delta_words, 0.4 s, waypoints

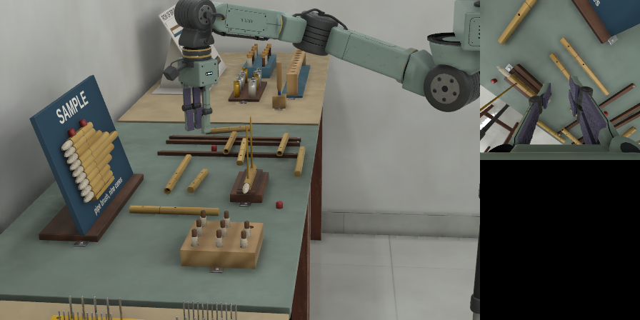R -102 493 1735, 0 100 -1, -63 1 78, 32. Base. Camera 1460, -1 32 95, 100 2 0

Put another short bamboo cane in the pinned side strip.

R left 10 down 69 away 5 ccw 36
